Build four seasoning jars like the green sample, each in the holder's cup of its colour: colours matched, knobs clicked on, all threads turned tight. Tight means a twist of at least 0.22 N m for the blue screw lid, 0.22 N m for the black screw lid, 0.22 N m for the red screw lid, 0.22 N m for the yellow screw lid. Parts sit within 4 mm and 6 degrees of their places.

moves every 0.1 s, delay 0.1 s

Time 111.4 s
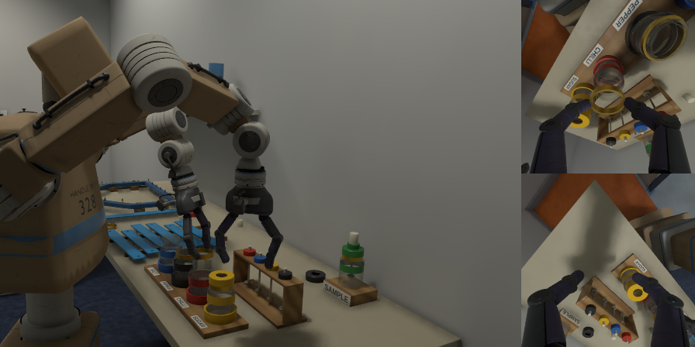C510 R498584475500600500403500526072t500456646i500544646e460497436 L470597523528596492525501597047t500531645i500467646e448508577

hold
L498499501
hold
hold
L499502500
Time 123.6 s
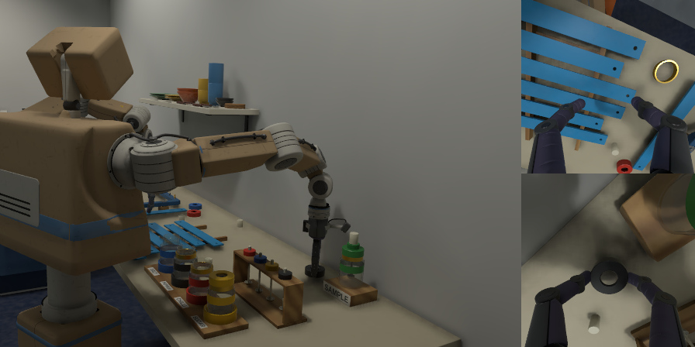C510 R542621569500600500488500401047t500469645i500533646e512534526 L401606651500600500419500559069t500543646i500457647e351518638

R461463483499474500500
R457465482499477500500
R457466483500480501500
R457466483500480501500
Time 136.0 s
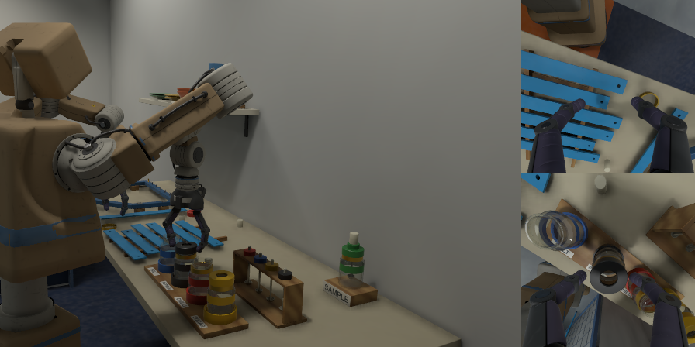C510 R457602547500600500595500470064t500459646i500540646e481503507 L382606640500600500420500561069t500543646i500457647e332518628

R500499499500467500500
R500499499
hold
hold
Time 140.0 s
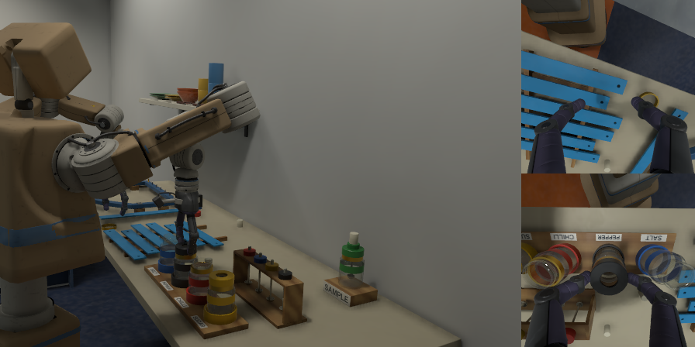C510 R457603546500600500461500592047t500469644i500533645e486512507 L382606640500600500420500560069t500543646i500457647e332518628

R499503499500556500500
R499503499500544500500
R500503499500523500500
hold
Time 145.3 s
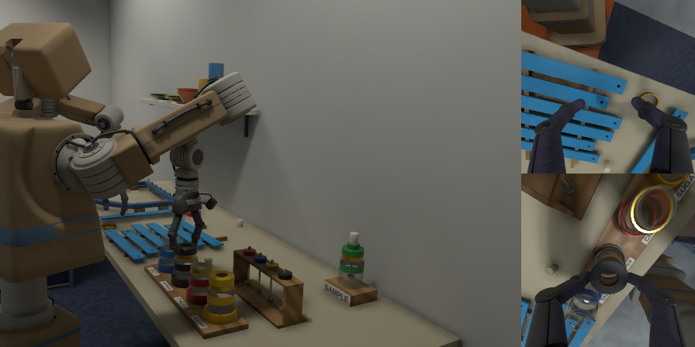C510 R457603547500600500441500419047t500469645i500533646e484508507 L382606640500600500420500560069t500543646i500457647e332518628

R500510498500555500500e504511504
R500509498500556500500e504511504
R500509498499556501500e504511504
R500509498499555501500e504510504
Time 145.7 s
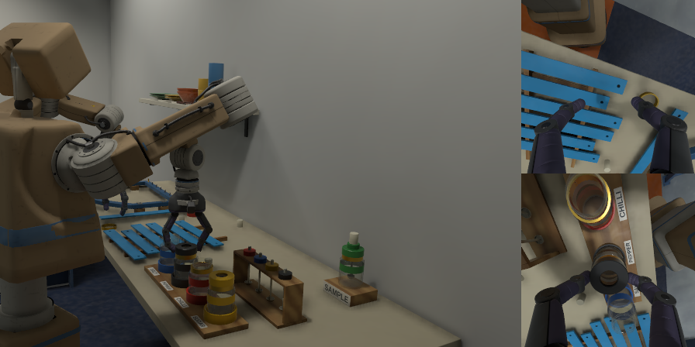C510 R457604547501600501401501486047t500469645i500533646e485510507 L382606640500600500420500560069t500543646i500457647e332518628

R500508497500556500500e503509503
R500507497500556500500
R500507497500554500500
R500507498500541500500
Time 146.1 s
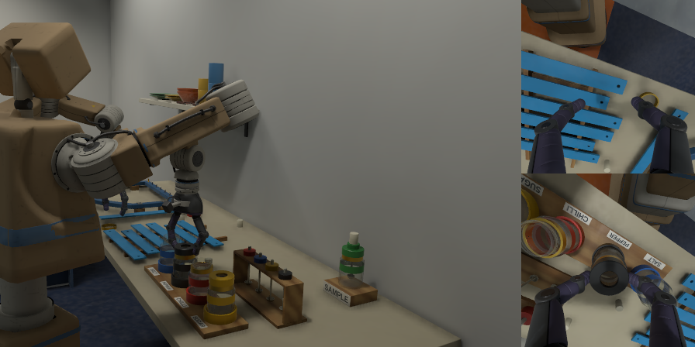C510 R457604547500600500420500560047t500469645i500533646e486511507 L382606640500600500420500560069t500543646i500457647e333518628

R500507498499526500500
R500507499500515500500
R500506499500510500500
hold
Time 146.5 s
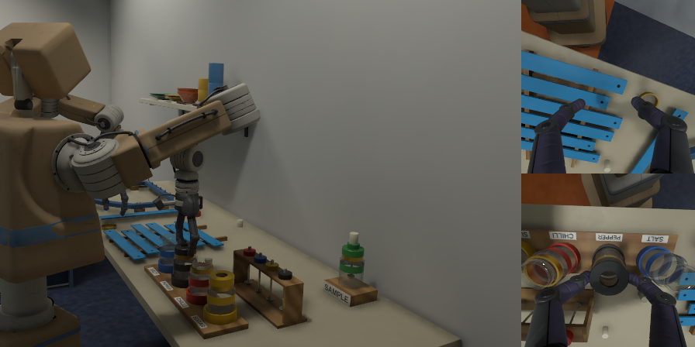C510 R457604546500600500451500587047t500469645i500533646e487513507 L382606640500600500420500560069t500543646i500457647e332518628

hold
R500502499t500533487i500451478 L493499514
R500498499t500512497i500481496 L485500530
R500498499t500499500i500500501 L481504538
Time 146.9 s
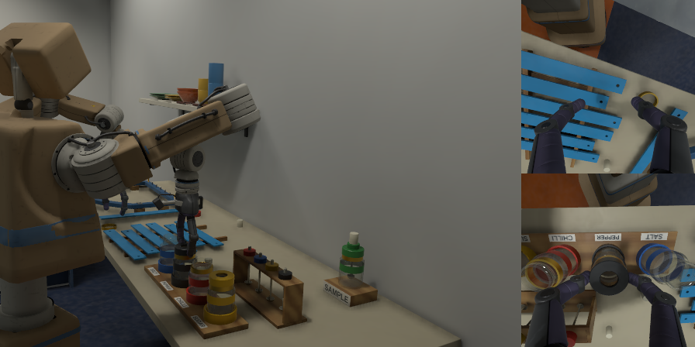C510 R457604546500600500454500589047t500469645i500533646e487513507 L381606642500600500420500561069t500543646i500457647e332518628

R500496499t500497500i500502500 L480508540
R501484502t500496500i500504500 L481514538
R503472508t500493500i500506499e492483498 L483522534
R507471522t500492501i500505500e487483507 L488527522
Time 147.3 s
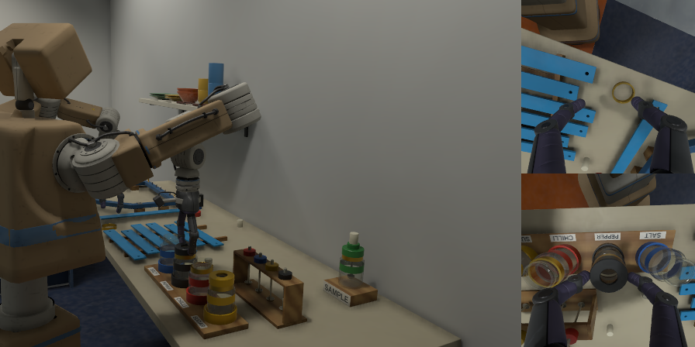C510 R457602547500600500455500589054t500465645i500536647e486511506 L373610659500600499420500560069t500543646i500457647e330522630

R511478537t500495501i500503500e484490520 L493529512
R514493544t500499501e483501530 L497519504
R514508543e484510534
R511527531e491520530
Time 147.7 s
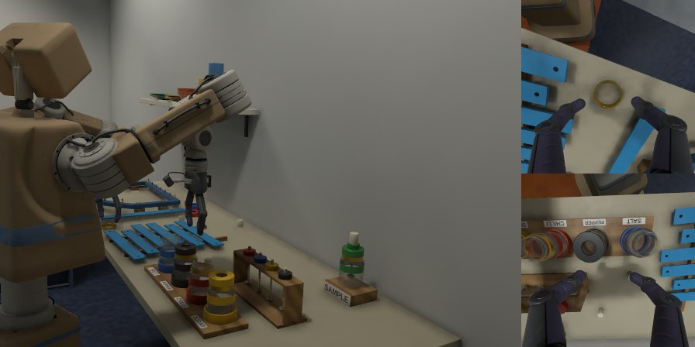C510 R461593561500600499455500589065t500458646i500540646e480506513 L369621666500600500420500561069t500543646i500457647e331529631

R507541518e497527524
R504544508
R501539502
R500523499
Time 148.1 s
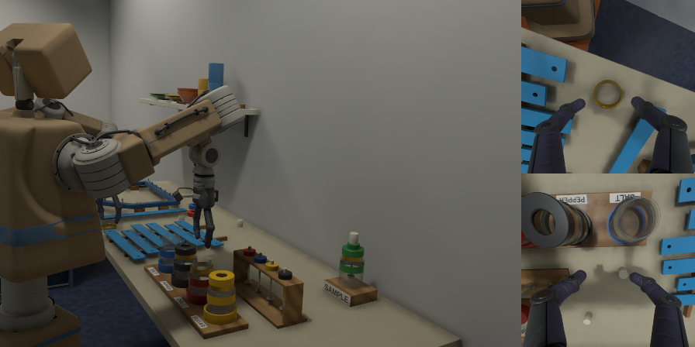C510 R465608571500600499455501589065t500459646i500540646e478516523 L369621666500600500420500561069t500543646i500457647e331529631

hold
hold
R499499498
hold
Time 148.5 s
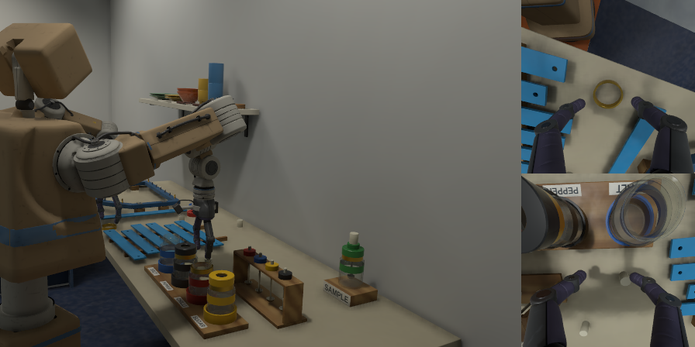C510 R465614571500600500455500589065t500459646i500540646e478520524 L369621665500600500420500561069t500543646i500457647e331529631

hold
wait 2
R500500498
hold
hold
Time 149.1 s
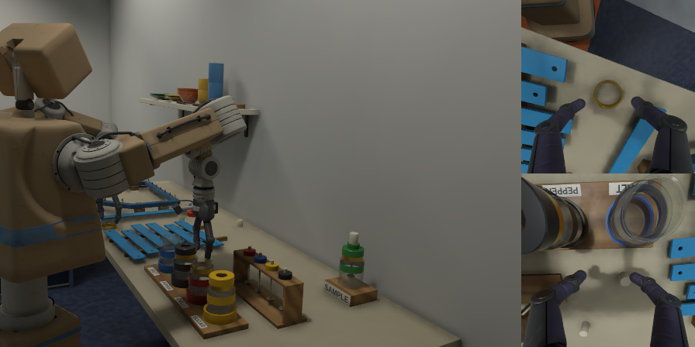C510 R465614571500600500455500589065t500459646i500540646e479520524 L369621666500600500420500561069t500543646i500457647e331529631

hold
L499506498
L499513498e506517500
L499514498e504520501
L499512498
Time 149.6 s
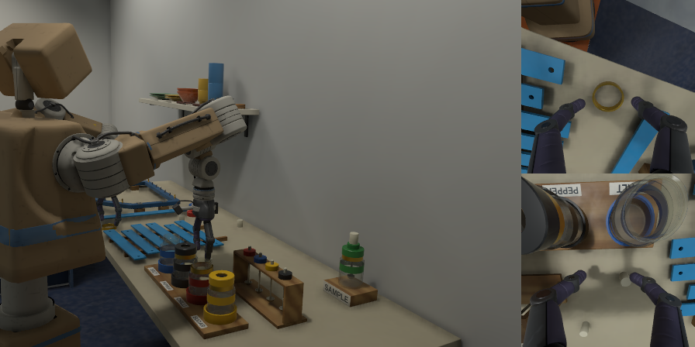C510 R465614571500600500455500589065t500459646i500540646e479520524 L369624665500600500420500561069t500543646i500457647e331532631

L499507498
hold
hold
hold
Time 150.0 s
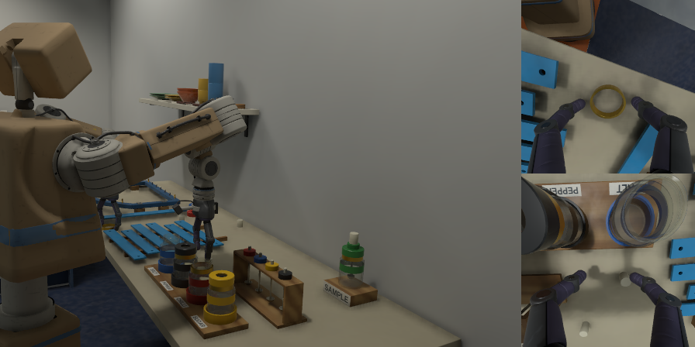C510 R465614571500600500455500589065t500459646i500540646e479520524 L369628665500600500420500561069t500543646i500458647e331535632

Rt500512500i500488500 Lt500488500i500512500
hold
Rt500507500i500493500 Lt500488500i500512500
Rt500507498i500490498 Li500505500
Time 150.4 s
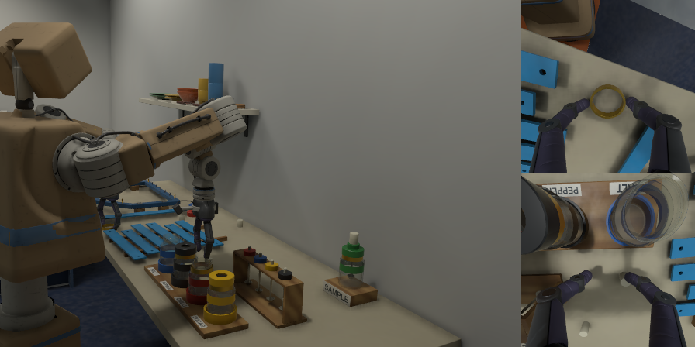C510 R465614571500600500455500589045t500469646i500531647e479520524 L369628665500600500420500561052t500534647i500465647e331535632

Rt500503500i500497500 Lt500495499i500508499
Rt500510498i500487497 Lt500486496i500522495
R500498499t500501500i500499500 Lt500478492i500535488
Rt500498501i500502501 Lt500476492i500538487
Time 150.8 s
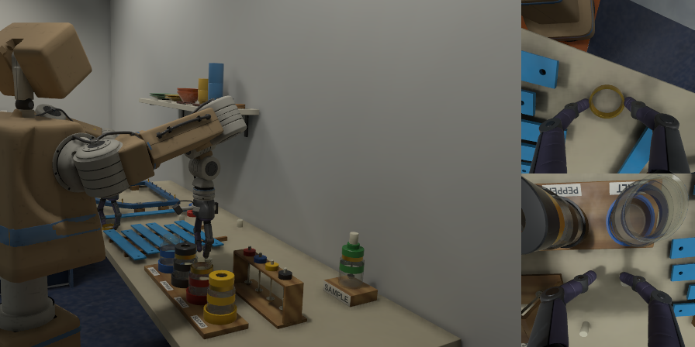C510 R465614571500600500455500589029t500476645i500523645e479520524 L369628665500600500420500561048t500531646i500466647e331535632

R502497507t500495501 L499490498t500476492i500539486
R506494522 L500474497i500538486
R507499528 L503461491
R506510523i500501500 L506456480
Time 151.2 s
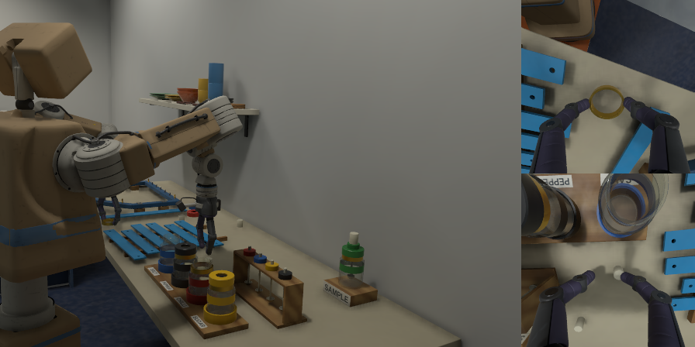C510 R466613578500600500455500589038t500472646i500526646e476520527 L370621665500600500420500561047t500530646i500466646e330533632

R504513513 L509460469e497474495
R502507504 L513467459e499473493
L515475452e503476492
L516482448e507481492
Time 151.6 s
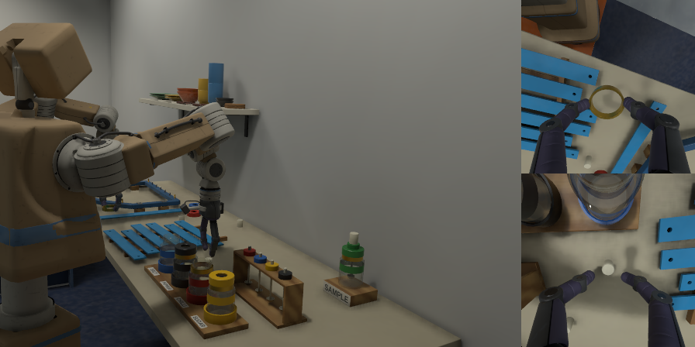C510 R468617583500600499455500589039t500472646i500527647e471525532 L374606652500600501420500560047t500530646i500466646e327521630

L516488448e511488493
L517491448e515489492
L517495448e519489490
L517497447e522492490
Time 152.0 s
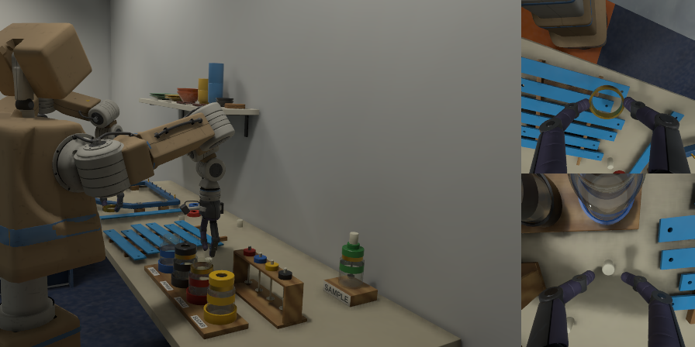C510 R468617583500600500455500589039t500472646i500527647e471525532 L382602631500600501420499560047t500530646i500466646e330514627

L515504452e523501493
L512513464e521508496
R499500499 L507515476
L502506489
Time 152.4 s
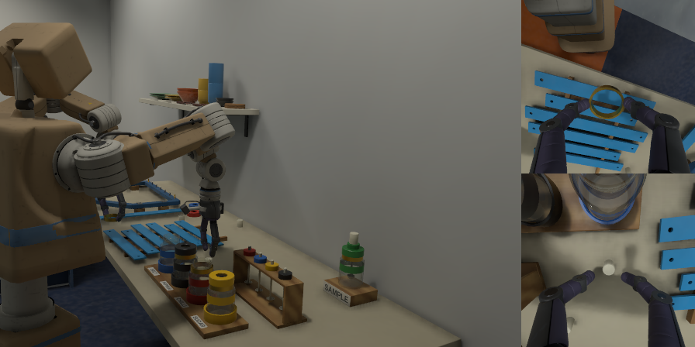C510 R468617583500600500455500589039t500472646i500527647e471525532 L388605613500600501420499560047t500530646i500466646e339513624

L500500496
L499499499499500499500
hold
hold
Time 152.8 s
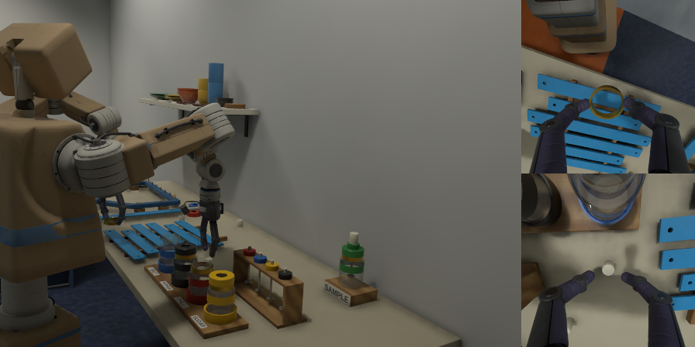C510 R467617583500600500455500589039t500472646i500527647e471525532 L389606612500600500420501560047t500530646i500466646e340514624

R500507499
R500516499 L500498499
R500518499
R499515499
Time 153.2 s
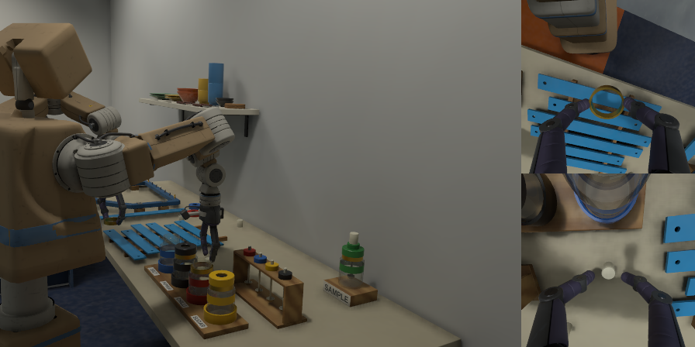C510 R468622583500600500455500589039t500472646i500527647e471527533 L389606612501600500420501560047t500530646i500466646e340515624

R499509499
hold
hold
hold
hold
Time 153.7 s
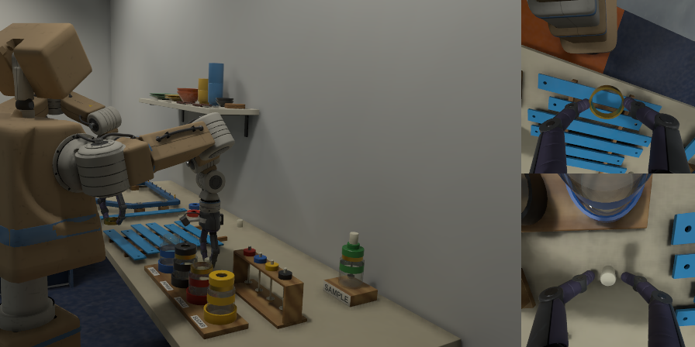C510 R468625583500600500455500589039t500472646i500527647e471530534 L389606612500600500420501560047t500530646i500466646e340514624

hold
R499498499
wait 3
Rt500512500i500488500
hold
Rt500511500i500488500
Rt500511496i500484494
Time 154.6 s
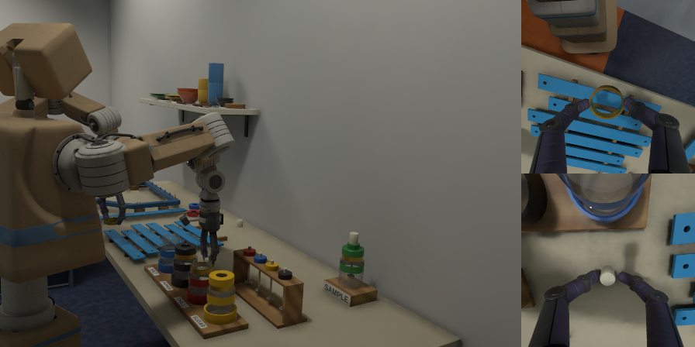C510 R468625583500600500455500589022t500481646i500520647e471530534 L389606612500600500420501560047t500530646i500466646e340514624

Rt500526486i500463478
Rt500536475i500450460
R501490497t500533479i500453466
R504474495t500533480i500452465
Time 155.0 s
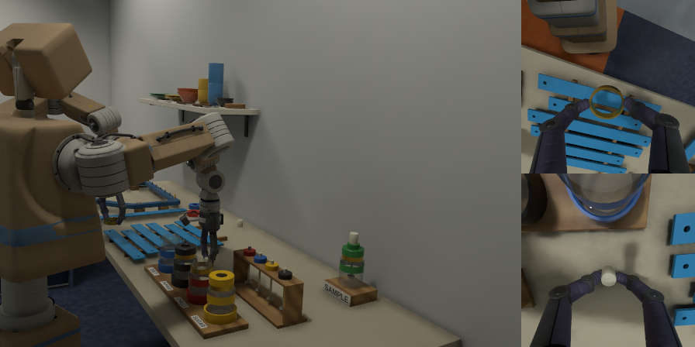C510 R468625583500600500455500589015t500485645i500517646e471530534 L389606612500600500420501560047t500530646i500466646e340514624

R509461490t500533480i500451463e504474489
R516456484t500534479i500450462e507469483
R520456480
R522455479
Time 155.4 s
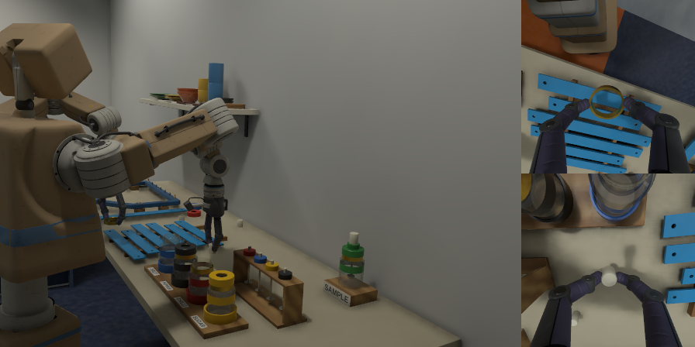C510 R472612580500600500455500589015t500485644i500517646e474520528 L389606612501600499420501560047t500530646i500466646e340514624

R523455479
R523455479
R520460480
R517466483
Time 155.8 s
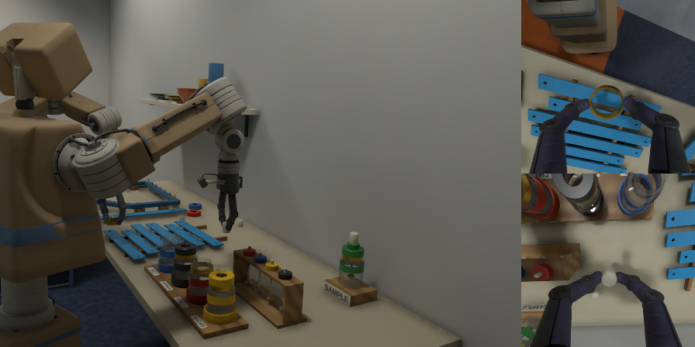C510 R482593572500600500455500589015t500485644i500517646e478509518 L389606612500600500420501560047t500530646i500466646e340514624

R511478489
R504490495
hold
hold
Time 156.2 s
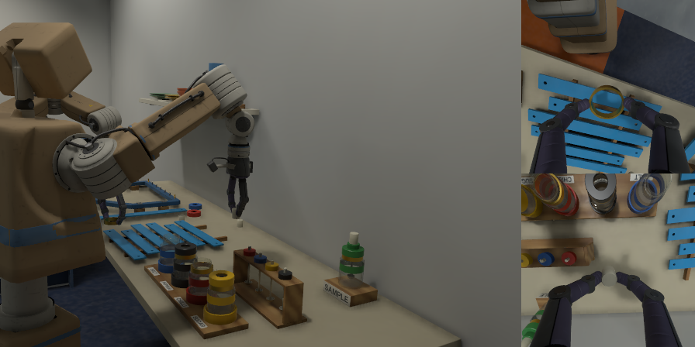C510 R487583567500600500455500589015t500485644i500517646e478504513 L389606612500600500420501560047t500530646i500466646e340514624

hold
hold
hold
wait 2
B501499496
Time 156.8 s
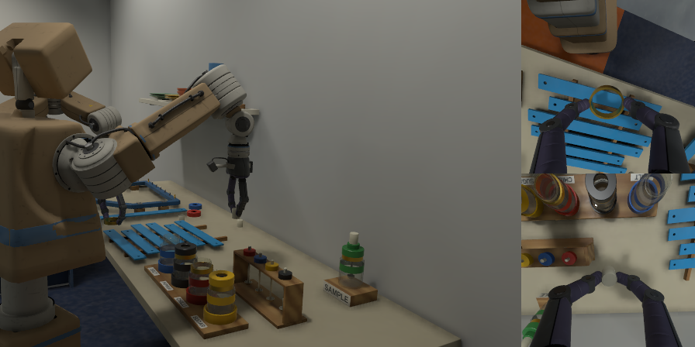C510 R487583567500600500455500589015t500485644i500517646e478504513 L389606612500600500420501560047t500530646i500466646e340514624

B504497485
B508493469
B511489453
B514486440
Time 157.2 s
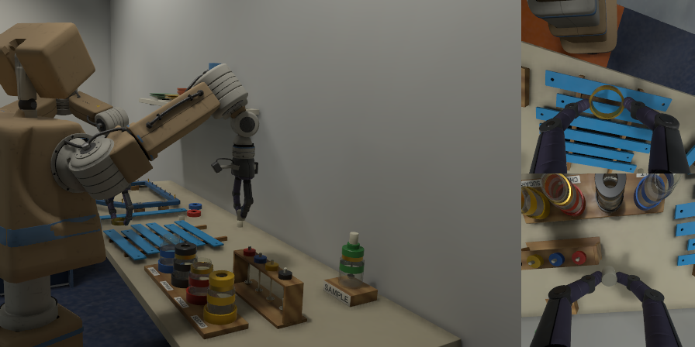C510 R493583560500600500461500592015t500485644i500517646e479504509 L398606611501600499424501565047t500530646i500466646e347514625

B516485434
R498499498 B517483429
B517483431
B515486439
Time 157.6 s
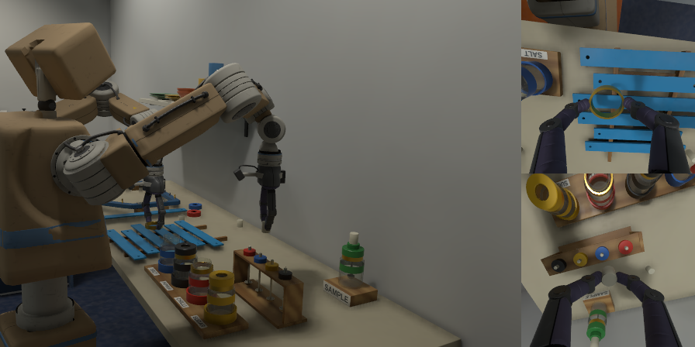C510 R510584535500600500480500598015t500485644i500517646e486504489 L426606604500600499439501579047t500530646i500466646e378514628

R498498499 B512489449
B509491462
B505495479
hold
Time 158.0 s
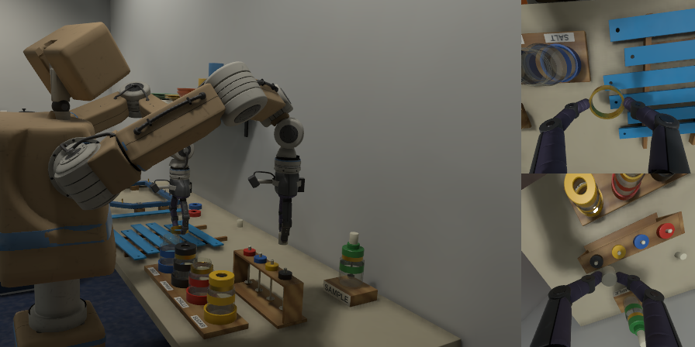C510 R517584518500600500493500600015t500485644i500517646e488504471 L444606596500600500449500586047t500530646i500466646e403514626

hold
hold
hold
Rt500533480i500450461
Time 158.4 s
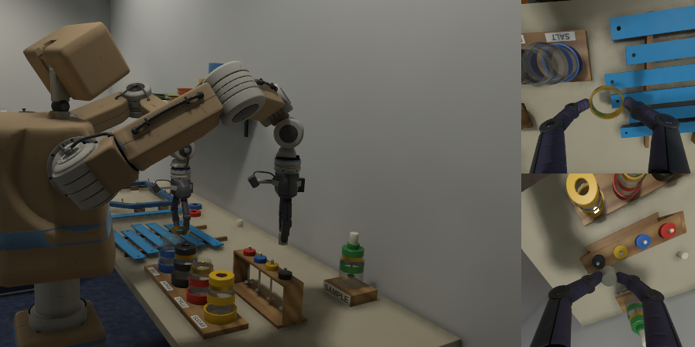C510 R517583516500600500494500600015t500485644i500517646e488504470 L444606596500600499450501587047t500530646i500466646e404514626

hold
hold
R499509493501500500500
R501519486502500499500
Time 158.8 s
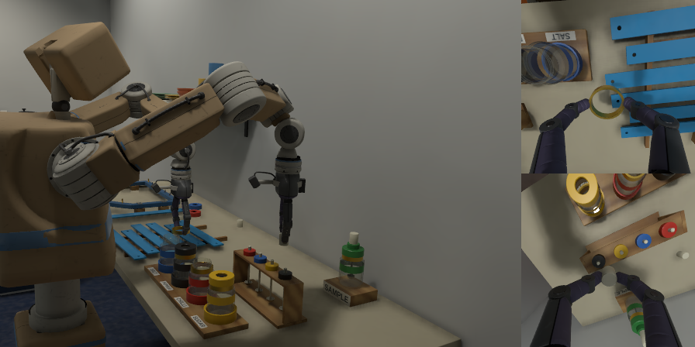C510 R518584516500600500494500600015t500485644i500517646e488504471 L445606596500600499450501587047t500530646i500466646e404514626

R501522484503500499500
R500518487503500500500
R500510493
hold
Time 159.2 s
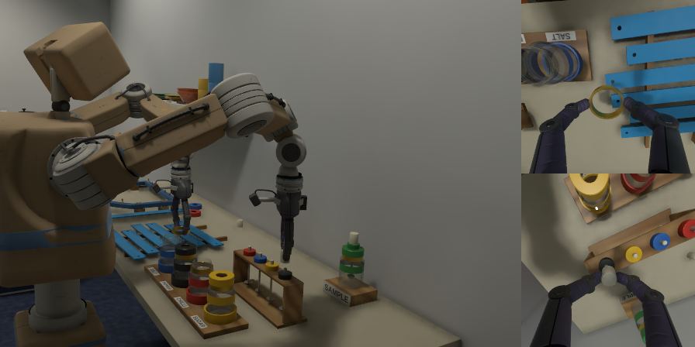C510 R519593511500600504494496600015t500485644i500517646e492509462 L445606596500600499450501587047t500530646i500466646e404514626

hold
R498498500
R498499499
R499501499500500499500
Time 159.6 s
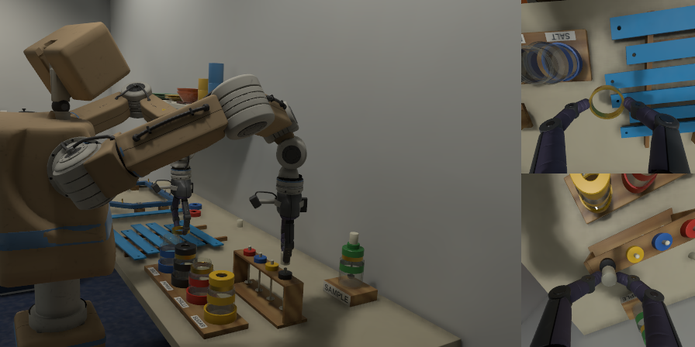C510 R519593511500600504494496600015t500485644i500517646e492509461 L445606596500600499450501587047t500530646i500466646e404514626

R499504500
R499506500
R499507500
R498508499
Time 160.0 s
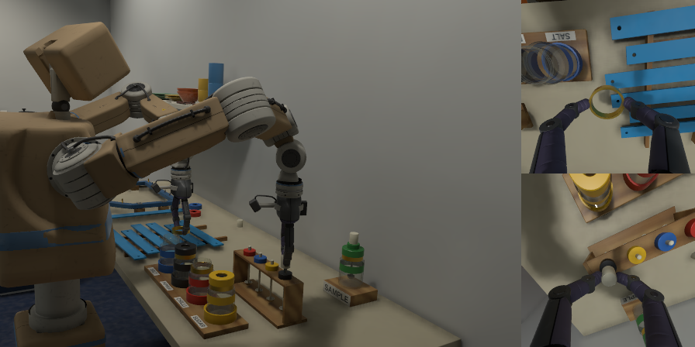C510 R519595511501600504494496600015t500485644i500517646e493510461 L445606596500600499450501587047t500530646i500466646e404514626

R498507499
hold
R499500500
hold
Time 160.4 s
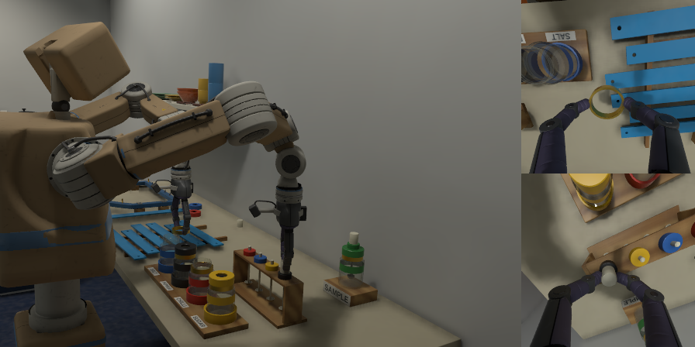C510 R519598510501600504494496600015t500485644i500517646e494512461 L445606596500600499450501587047t500530646i500466646e404514626

hold
R499503499
R498507499
R498511499
R499513499
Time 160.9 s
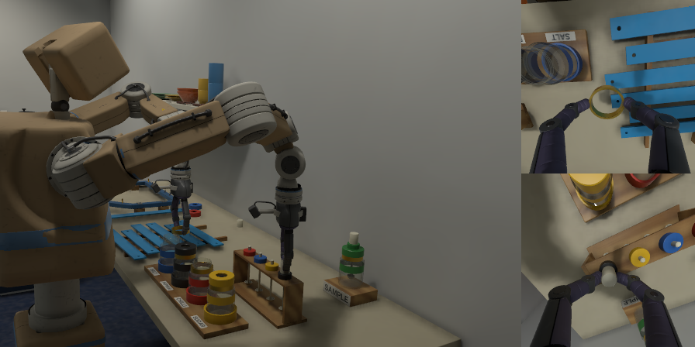C510 R519599510501600504494496600014t500485644i500517646e494512461 L444606596500600499450501587047t500530646i500466646e404514626

R499512500t500535477
Rt500537476i500448459
R499512499t500539474i500447456
Rt500539473i500446455
R498510499
